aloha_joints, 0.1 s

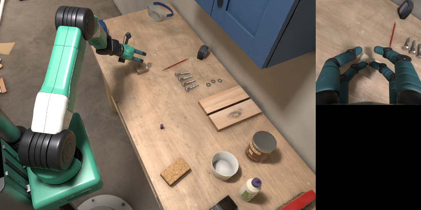R joints -58 61 89 -101 31 -154, 525 502 84, 70 17 -69, 46 -85 26, 24, tips 18 -20 146, 18 20 146, -18 12 144, -18 -12 144. Torso joints 936. Camera 204 -412 988, 25 53 -81, 91 -42 1
[-1.010, 1.069, 1.547, -1.770, 0.538, -2.686, 0.19, 0.018, -0.020, 0.146, 0.018, 0.020, 0.146, -0.018, 0.012, 0.144, -0.018, -0.012, 0.144, 0.936]

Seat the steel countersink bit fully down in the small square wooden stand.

[-1.005, 1.070, 1.547, -1.774, 0.525, -2.677, 0.19, 0.018, -0.020, 0.147, 0.018, 0.020, 0.147, -0.018, -0.004, 0.137, -0.018, 0.004, 0.137, 0.936]
